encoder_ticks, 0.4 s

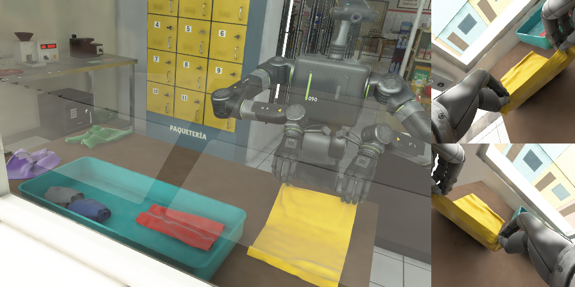R joints 69 22 -82 109 26 -84 76, 482 8 949, 15 3 -99, 98 16 16, 0, tips 19 47 121, 19 58 126, 5 47 122, -13 47 122, -27 49 109. L joints 41 48 -45 121 30 -75 46, 482 190 949, 15 -2 -99, -98 15 -16, 0, tips 15 -37 124, 21 -50 125, 5 -47 126, -12 -47 122, -28 -49 110. Torso joints 332. Base. Camera 1489 221 1463, -83 -40 -38, -46 88 9
2839,2301,1111,3292,2349,1097,2913,0,19,47,121,19,58,126,5,47,122,-13,47,122,-27,49,109,2509,2589,1531,3421,2392,1192,2575,0,15,-37,124,21,-50,125,5,-47,126,-12,-47,122,-28,-49,110,332,0,0,2048

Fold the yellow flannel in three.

2785,2304,1088,3342,2337,1057,2947,0,20,73,106,20,34,116,5,44,120,-13,47,122,-27,49,109,2444,2621,1506,3481,2371,1180,2620,0,20,-73,106,19,-29,115,5,-37,120,-12,-48,122,-28,-49,109,332,0,0,2048
